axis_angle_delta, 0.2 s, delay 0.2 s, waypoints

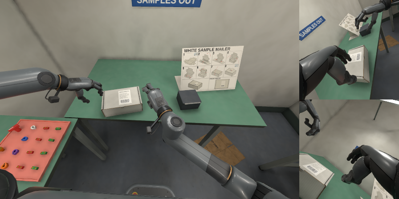R 529 35 194, 70 35 -63, 56 27 78, 52, tips 17 13 124, 27 81 124, 6 81 124, -13 40 67. L 503 298 205, 10 -10 -99, -69 71 -14, 52, tips 17 -13 123, 27 -81 125, 6 -81 124, -13 -41 67. Base. Head 3 50. Camera 127 4 647, 64 3 -77, 5 -100 0

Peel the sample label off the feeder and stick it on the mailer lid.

done
